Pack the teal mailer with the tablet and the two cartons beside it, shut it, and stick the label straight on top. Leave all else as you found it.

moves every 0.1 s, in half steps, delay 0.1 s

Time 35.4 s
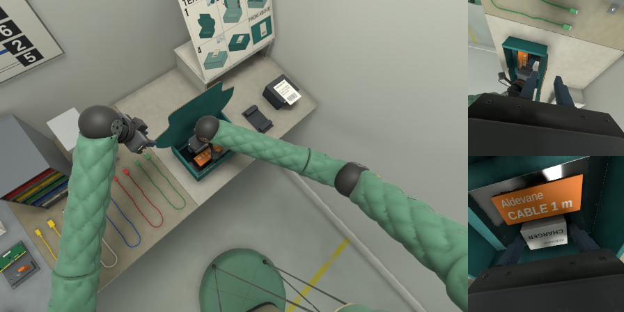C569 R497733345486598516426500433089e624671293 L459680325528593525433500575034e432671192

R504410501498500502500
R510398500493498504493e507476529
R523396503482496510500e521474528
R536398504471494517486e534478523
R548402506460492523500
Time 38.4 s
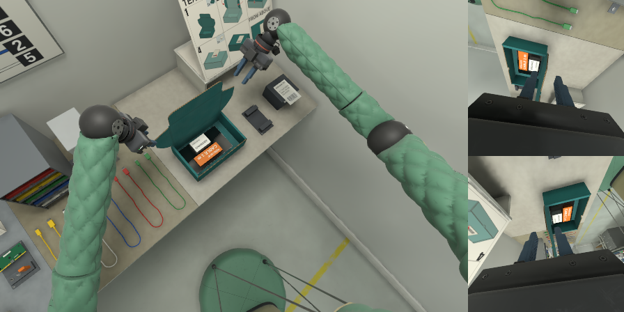C569 R532682391457582462567500425034e641644317 L459680325528593525433500575034e432672192

hold
hold
R493514489 L506518501
R483532481500500500496 L512538508500500500496
R476544475 L517552511
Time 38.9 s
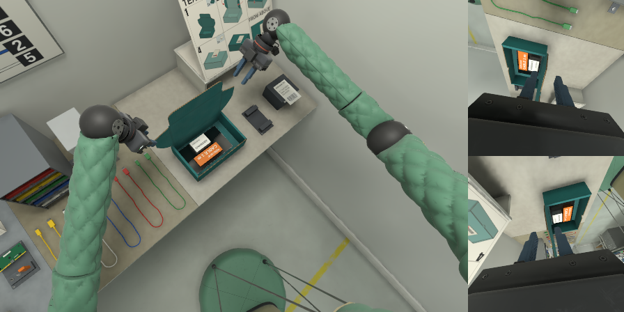C569 R532682390457582462567500425034e640645316 L459680325528593525433500575034e432672192

R476544477 L515554513
R477542479500500500496 L515548511500500500496
R481534480 L512538510
R488520484500500500496 L509524504500500500496
R496506491 L504510501
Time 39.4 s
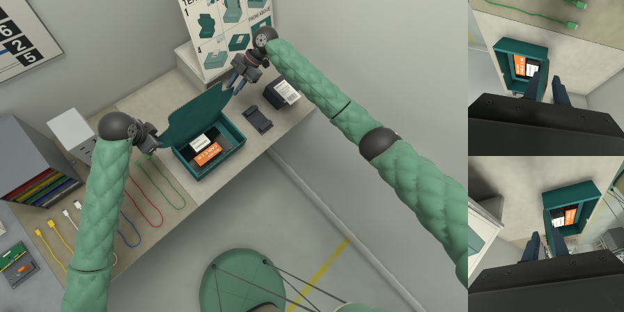C569 R526694385457582461567500426026e636650313 L463694328528593524433500575026e437675192

R499498496500500502496 L502500498500500500496
hold
R500496498500500500496 L500496498502500500496
R500496498
R500496498502500500496 L500496498500500500496
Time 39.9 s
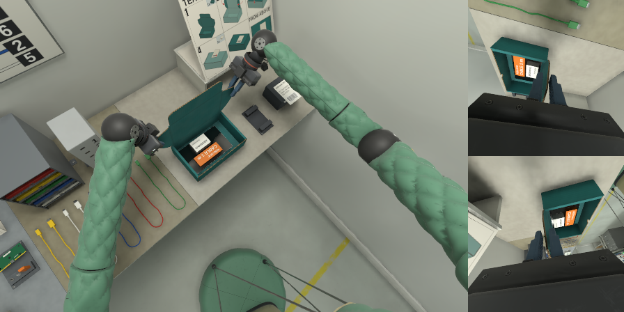C569 R525696384457582461567500426014e636651313 L464696329528593525434500575014e437675192

hold
R502496498500500500497 L500496498500500500497
hold
R502496498500500500497 L501496496500500500497
R500496498
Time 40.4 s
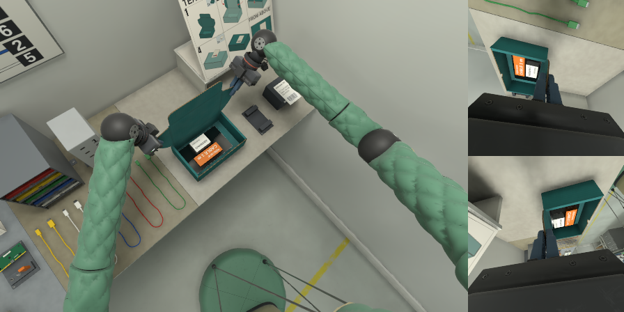C569 R525696384457582461567500426004e636651313 L464696329528593525434500575004e437675193

hold
hold
hold
R500496498500500500506 L500496498500500500506
hold
L499494496
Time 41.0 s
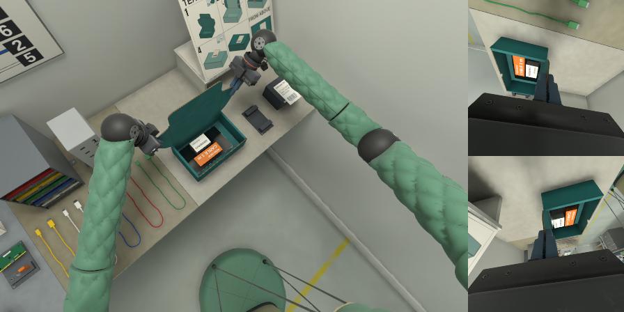C569 R525696384457582461567500426002e636650313 L464696329528593525433500575002e437675192

hold
hold
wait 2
R505496495502510500500 L503494493500490500500
R506496492502522500500 L506494490500480500500e523512501
R510496488500530500500 L510494488500470500500
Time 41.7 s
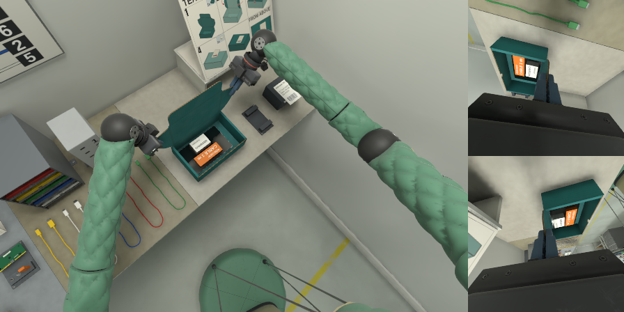C569 R525696384457582462565500424003e637651312 L464696329527593525431500573003e437675192

R511496485500534500500 L511496487500466500500
R511496483500538500500 L514496489500462500500
R509498484500540500500 L514498489500460500500
R507498484500540500500 L514498491500460500500
R505498485500538500500 L515498493500462498500
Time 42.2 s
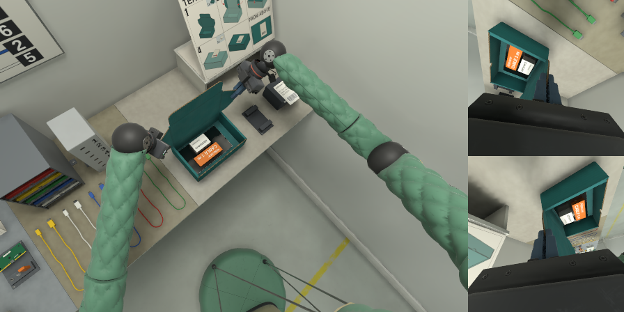C569 R527696380447582478539500408003e648657304 L467695326518593533413500548003e445681187

R504498483500538500500 L515496495500462498500
R502498481500538500500 L515496495500462500500
R500498482500538500500 L517496494500462500500
R500496482500538500500 L517496494500462500500
R498498480500538500500 L518498496500462500500
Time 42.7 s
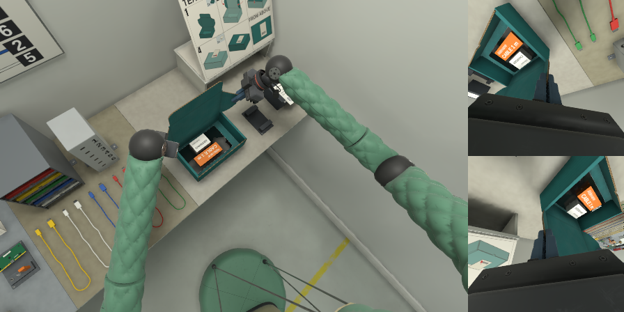C569 R528696377443582497505500400003e656662296 L471696325505593537401500515003e455686186

R498498480500538500500 L518498498502462498500
R496498480500538500500 L516496500502462498500
R494496483500538500500 L516496500500462500500
R492496483500538500500 L517496502500462500500
R492498483500538502500 L517498502502464500500
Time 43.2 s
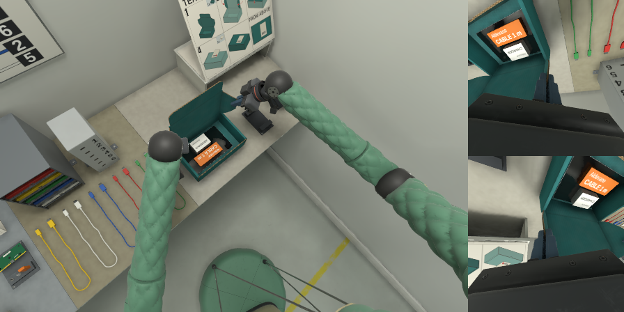C569 R528696372446582517470500405003e658669287 L475696325492593536402500480003e468691188

R490498482500538502500 L515496503502464500500
R490498482502538502500 L515496503502462500500
R492498481505536503500 L517498502505464503500
R495504479508532508500 L520502500510468506500
R499506476513532513500 L523504495514470509500
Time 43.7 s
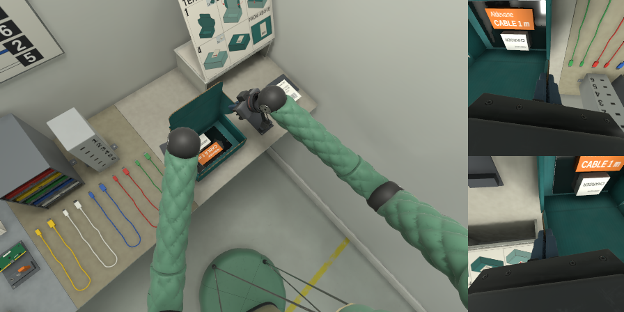C569 R526696369453581536440500420003e653677278 L479696326480592533414499449003e481694191

R502508473516528517500 L524506490519472512500
R504512472519524520500 L524512488524476515500
R506516474522520524500 L524516486527480519500
R509520475522516526500 L521520485529486520500
R511524475524512525500 L521522485529490520500
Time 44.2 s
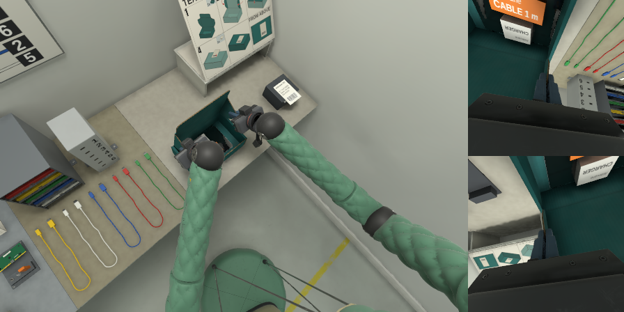C569 R527699363452566558422499437003e653687257 L484699324460582541430501429003e491697184

R511526477526506525500 L517524484530494522500
R512528481526502525500 L514528482528498522500
R512532481528500524500 L514532482528500524500
R509532484528500524500 L511532485528500524500
R507532486526500523500 L510530488528502522500e488502464
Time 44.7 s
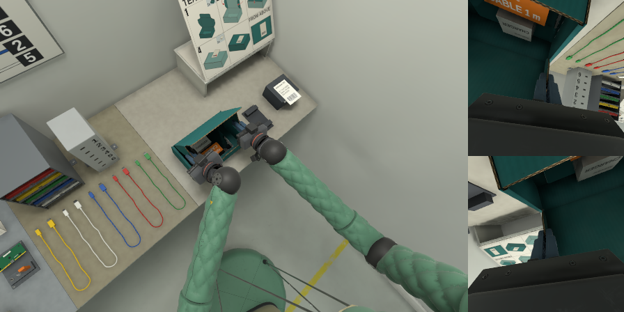C569 R530706358443538573420494441003e654694233 L489705321442558557433506426003e494699169

R506530488523500519500 L508528490523502519500e486500474
R503524493518500514500 L505524493518502516500
R501520494513500511500 L503518495513502511500
R499512496507500505500 L501510496508500506500
hold
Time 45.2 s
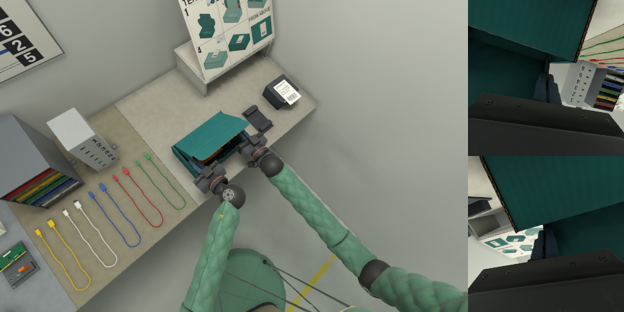C569 R532712356439512578421491439003e647697217 L491712319434535567431508428003e492699161

hold
R498500498
L500500498500502498518
hold
hold
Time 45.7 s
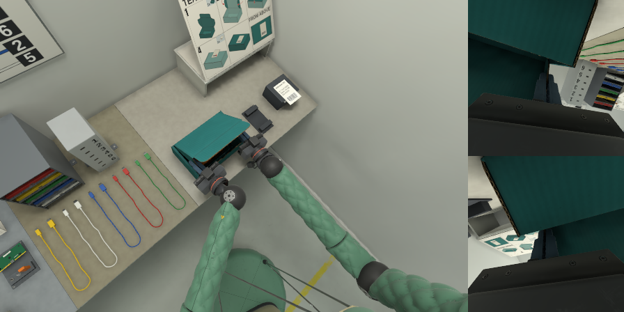C569 R532713356439511578421491439003e646698216 L491712318433533567431508428003e492699161

hold
L501496496
L514486480
L530474460498500500500
L545460447493504504500e511500469
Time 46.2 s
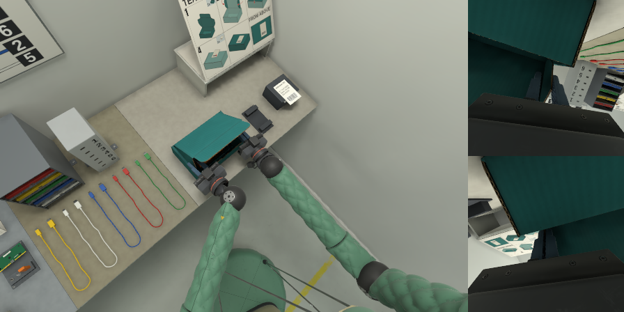C569 R532713356439511578421491439003e646698216 L492712317434534567431508428021e492699159

L551452443486510511506e502500471
L543454462474518520500e486498491
L529460485463522527500e473498518
R498500498500500500500 L523464501457526528500e467496536
L523466503456528530500e466496542
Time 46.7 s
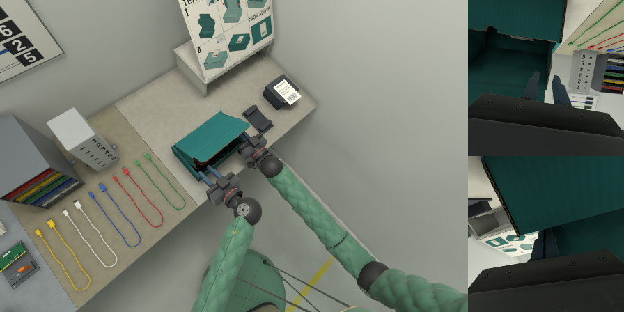C569 R532713356439511578421491439003e646698216 L503701307437538568423486437027e491699154

L525464501456528530500e469494544
L522462499456526530504e470494548
L520464500457526528500e473494553
L521464501457528528500e474492557
L519460504455528529500e476490565
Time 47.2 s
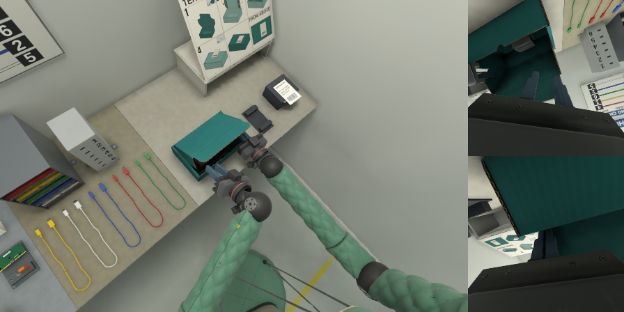C569 R532713356438511578421491439003e646698216 L510693308442549566421446471031e483698165

L516456509455528527507e478488575
L506450525456526522500e479484589
L493444541458526515507
L481442551458526505500
L477448552456528496500
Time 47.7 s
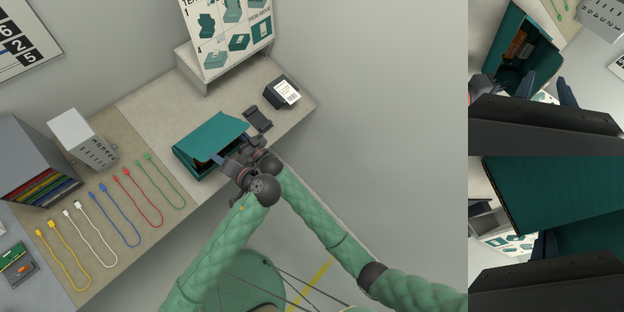C569 R532713356438511578421491439003e646698216 L512681314446561558433427516045e476694185

L481456541456530494500
L487464532456534494500
L483494526466528495500
L478520528475518497500
L485538514487508499500
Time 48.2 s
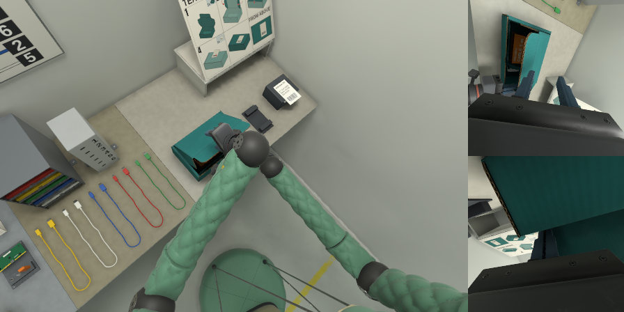C569 R532713356438511578421491439003e646698216 L508673325463582543441443558045e472687206

L500540498
L511538485500500498500
L514534480497500497500
L513536483495500495500
L509540486495500495500
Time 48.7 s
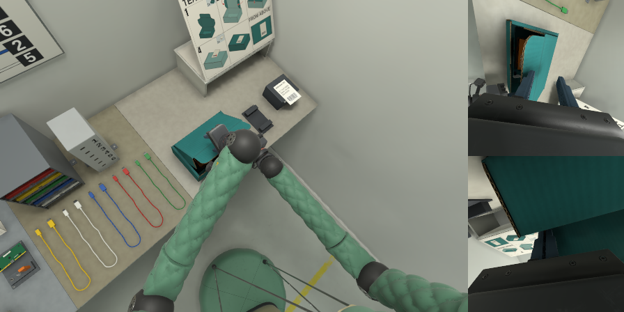C569 R532713356438511578421491439003e646698216 L508683325465586538443449564044e472688203

L503544493495500495500
L496546499
L491544506497500497500
L486538509497500497500
L484528512497500497500
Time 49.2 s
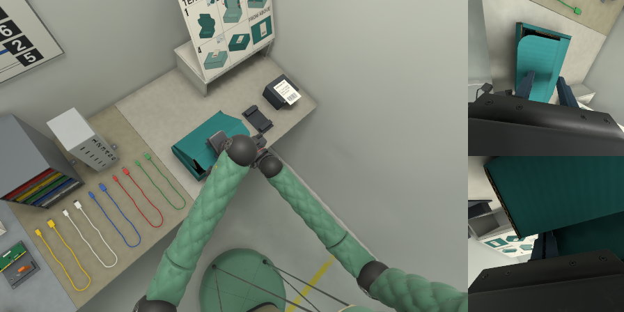C569 R532713356438512578421491439003e647698216 L509694324469589534441454566045e474690199

L484522512498500498500
L488514509
L489508507500500500500
hold
L494502501
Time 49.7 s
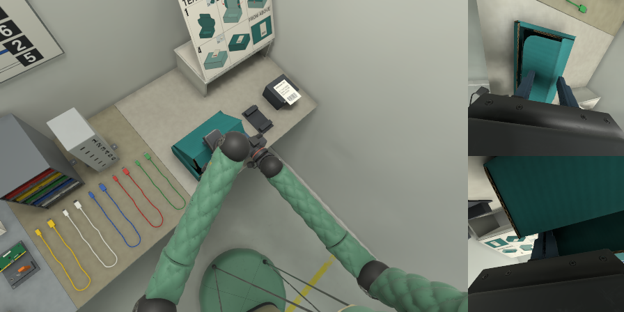C569 R532713356438512578421491439003e647698216 L506698327472591532440457568045e474689200

hold
hold
R499496496502502500516
hold
hold
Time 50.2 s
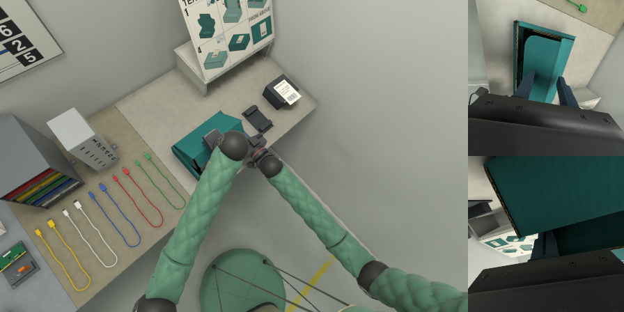C569 R532713356439512578421491439003e646698216 L506699327472591531440458568045e474689200

R500496498500500500500
R501496496
R516492480
R536488459
R557484444495500503500
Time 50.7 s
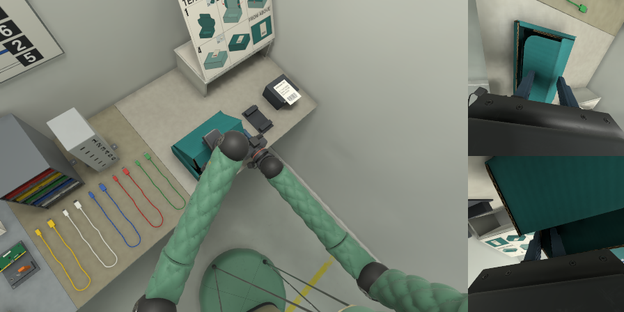C569 R533713355439512578421492439019e647698214 L506699327472591531440458568045e474689200

R574480445487502507507 L496504499
R577482477471504515500 L498514498508500506500
R571486513456506522500 L497526497513498511500
R567492542453508527500e577470571 L497536497520498518500
R568496555451512529506e568470573 L499540494525500521500
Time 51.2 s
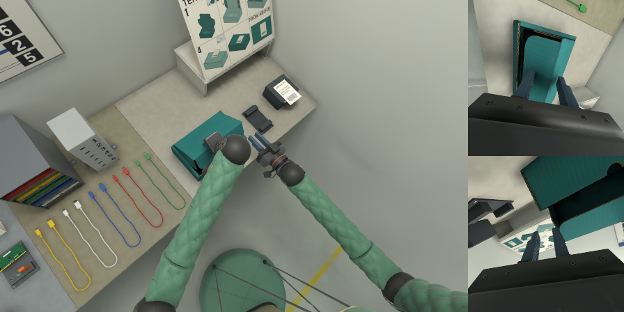C569 R551709347439521577421472445026e666692210 L507701326469588535441453566045e473690198

R569500562454514533500e554472568 L502538491526500523500
R570502566455516535500e545474564 L504536489525500521500
R573504570456516534500e538474561 L502532489523500519500
R573504572459518536500e536472562 L502528489518500516500
R573506570461520535500 L502516491500500500500
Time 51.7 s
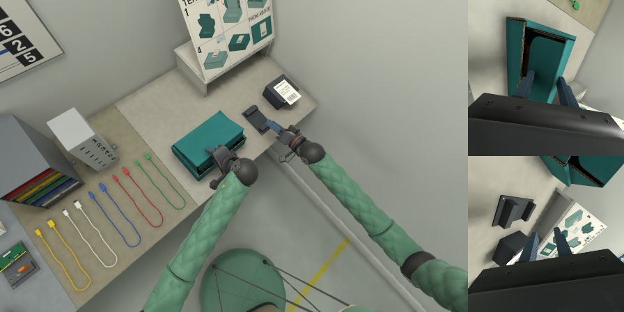C569 R570710365440535572431432476032e681685226 L508711325454572552452431553046e471692189

R578506573461520535504 L504508491482500486504
R579506570460518533500 L504502489472500476500
R583506567464518531500 L506502488472500474510
R587504560470516529500 L507504486472500476500
R587504550475514526500 L511506485475500479500
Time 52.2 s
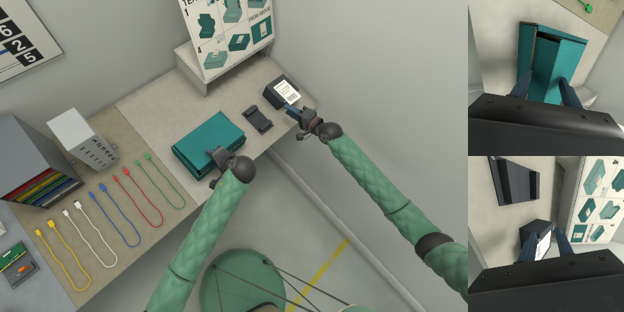C569 R590713384440541569455412514036e691676240 L510714322463583541445444562056e474692189

R578500538482512518500 L509516486484500485500
R561502527487510513500 L508524488492500492500
R536500513494506508500 L502528489
L500526492
L501524494
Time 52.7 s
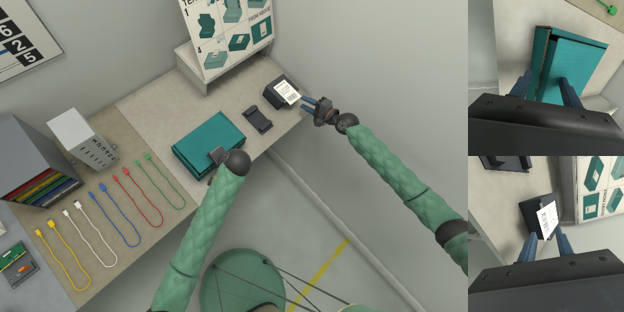C569 R608714394440542568472409532036e701666248 L512719320472591530439459568056e477693190

L499520496
L500510498
L500504498
hold
hold
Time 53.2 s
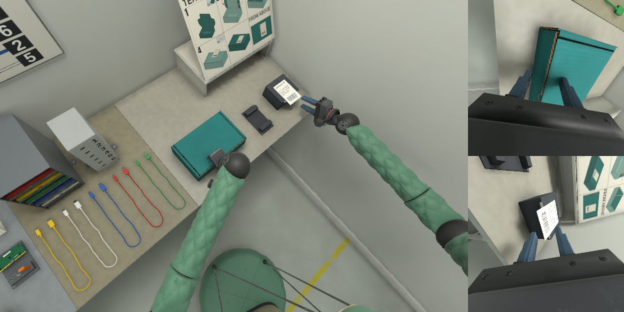C569 R608714394440542568472409532036e701666248 L512722320472591531439459568057e477693189

hold
hold
R497494497
hold
R497496497
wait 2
L496480501
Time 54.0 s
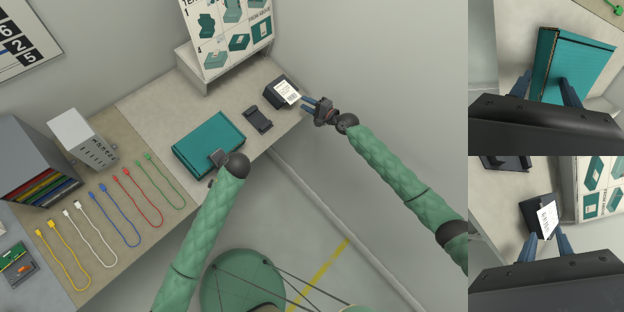C569 R608714394440542568472409532036e701667248 L512722320472591531439458568056e477693189

L490460502
L469448489
R496496499500500500496 L446452469
R483506508 L427468451
R469516519 L419488442
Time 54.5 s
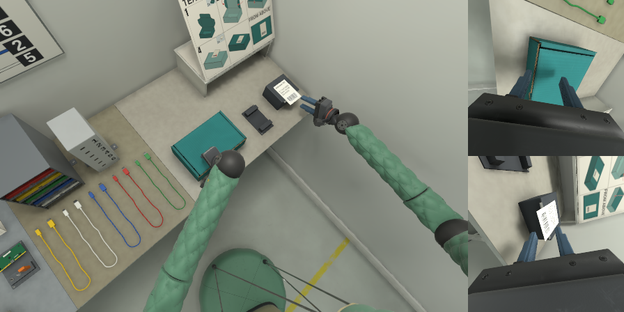C569 R607715394440542568472409532032e701667248 L504713316472591530439459568056e472692187

R465514526 L417498441
R470504529 L417500441
R482500518 L419500440
R493498506500500500468 L421498442
L430496446
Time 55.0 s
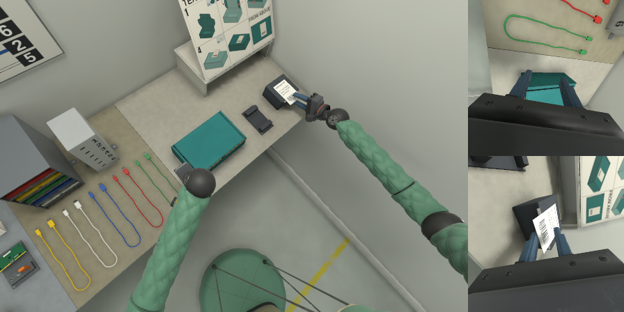C569 R600718400440542568472409532022e693670254 L483713301473591530439459568056e458690170

L443498457
L468498474
hold
hold
L500500498
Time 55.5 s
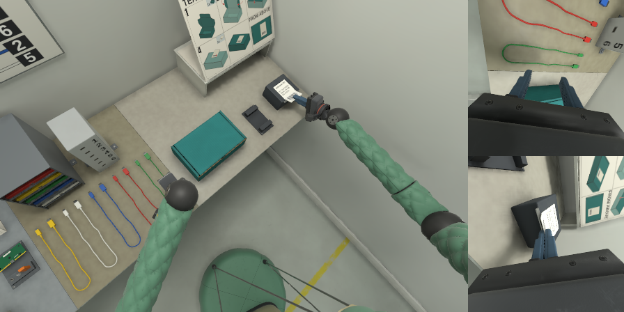C569 R600717401440542568472409531000e693670254 L473713294473591530439459568056e449686160

hold
hold
L497500497
hold
hold
hold
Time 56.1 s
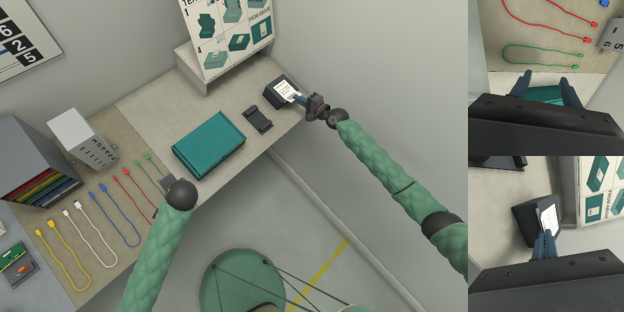C569 R600718401440542568473409531000e693670254 L473713294472591530439459568056e449686159

R499482496
R497466497
R492450494 L499498496
R486444485
R477436472
R467440460
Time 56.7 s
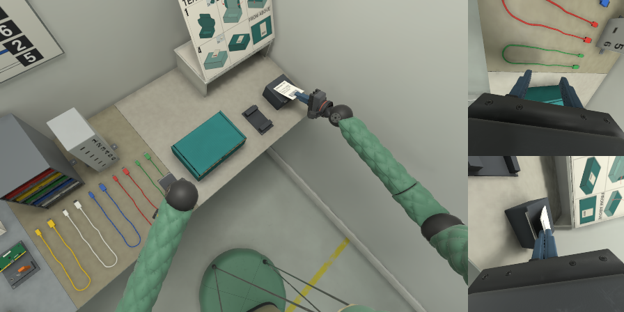C569 R599709399440542568472409532000e693671252 L473713294472591530439459568056e449686159

R450450450
R434462443
R420478438
R414490435500498500500e439544465
R412496436e435542465
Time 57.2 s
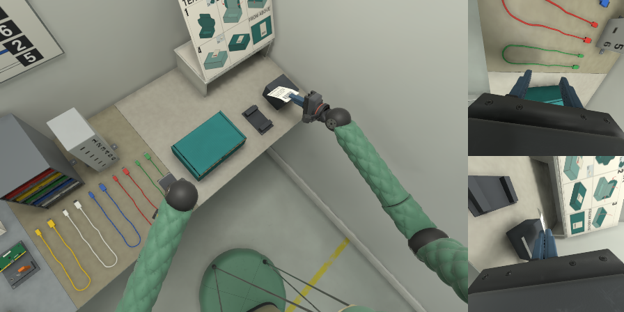C569 R585699387440542568472409532000e684680241 L473713294472591530439459568056e449686159

R414496437e431542464
R412498436e425542459
R412496436
R411496434
R412496436
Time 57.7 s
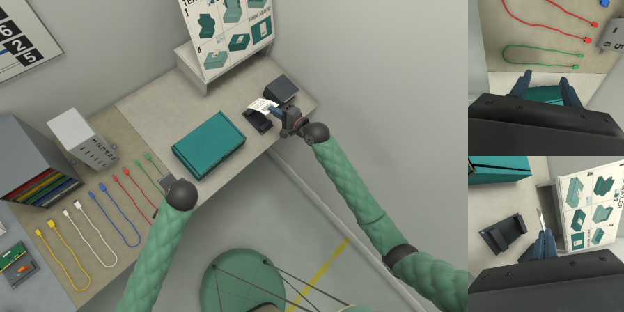C569 R563698370440542567472409532000e666691229 L473713294472591530439459568056e449687160

R411498434500498500500
R414498437
R416498437e425518459
R411496434
R414496435
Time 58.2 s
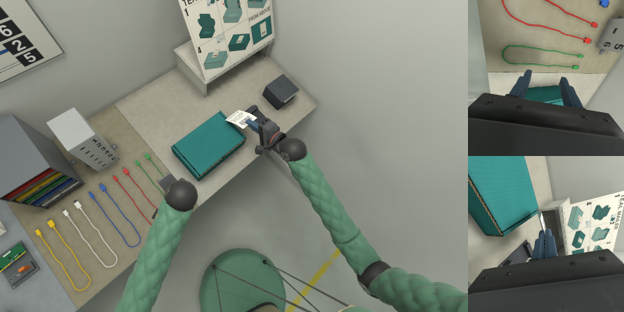C569 R540698354439543567472409532000e646698216 L473713294473591530439459568056e449687160

R417498439
R426498445500498500500
R436498453e447504473
R468498474
R490498490
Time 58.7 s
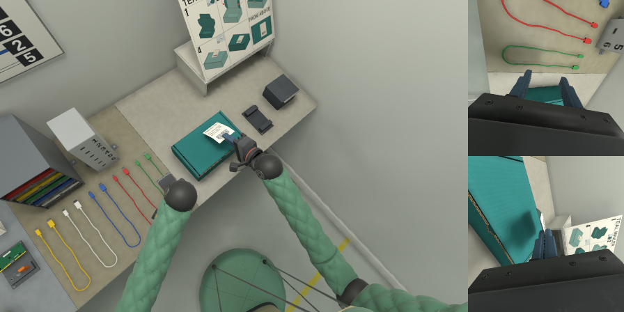C569 R519698339439543567471410531000e627700204 L473713294473591530439459568056e449686160

hold
hold
hold
hold
R504498499
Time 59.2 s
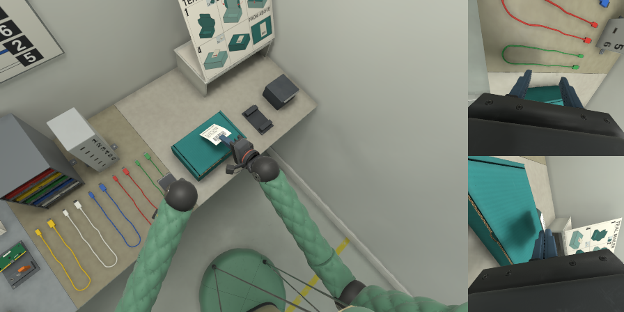C569 R517698338439543566471410531000e626700203 L473713294473591530439459568056e449687160

R506498501
hold
hold
hold
hold
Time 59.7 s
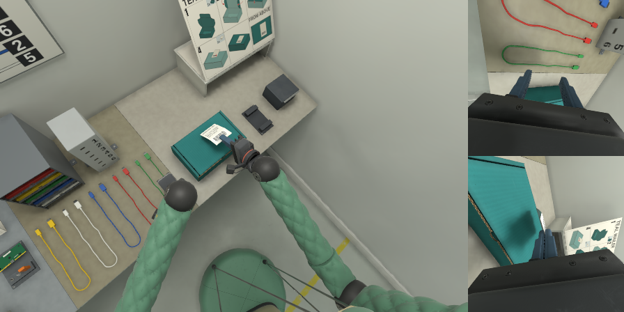C569 R518699338439543566471410531000e626700203 L473713294473591530439459568056e449687160

R503520497
R503542497
R505554497
R504554499
R504546499
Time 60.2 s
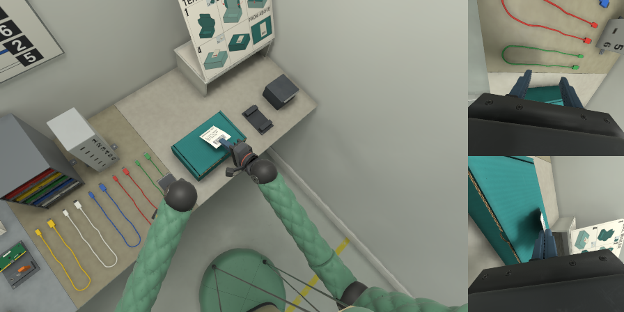C569 R518707338439543566471410531000e627700202 L473713294473591530439459568056e449687160

R504536499
R502522500
R502510500500500502514
R502500498e502500510
R502496498500500500500e502500510
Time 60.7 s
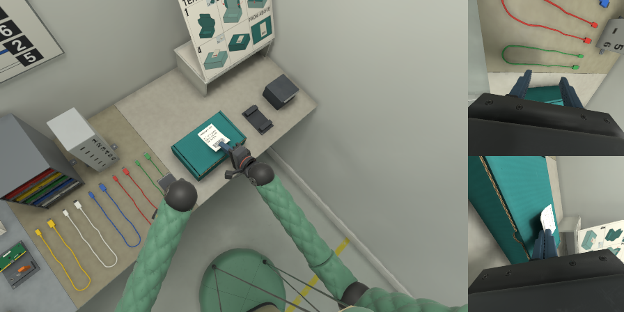C569 R518715338438542567472409531002e628700201 L473713294473591530439459568056e449686160

R502494500
hold
hold
hold
hold
hold
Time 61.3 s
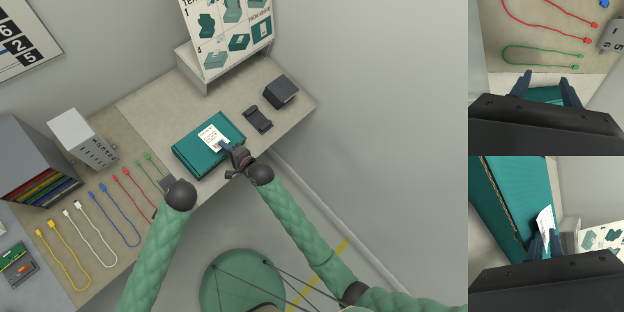C569 R518714338438542567471409531014e629700202 L473713294473591530439459568056e449686160

R515494486
R527490473500500498500
R530482469492500494500
R523474474485500487500
R508470492477500479500
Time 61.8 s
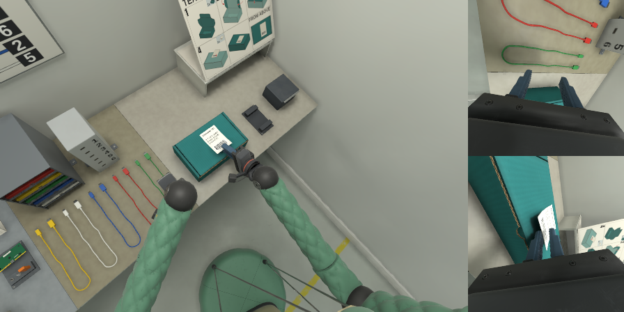C569 R522713334439545566469411533014e632699198 L473713294473591530439459568056e449686160

R492476510469500472495
R471492535466500469500e423506593
R453512554469500470486e413500614
R441522565469500472500e403492624
R443526564472500474500
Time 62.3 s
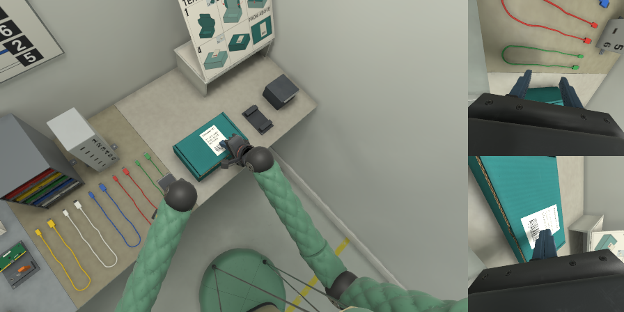C569 R517710339453572551451431553000e617700213 L473713294473591530439459568056e449686160

R451520554476500477500
R463516543482500482500
R481520523488500490500
R495524507
R504516499
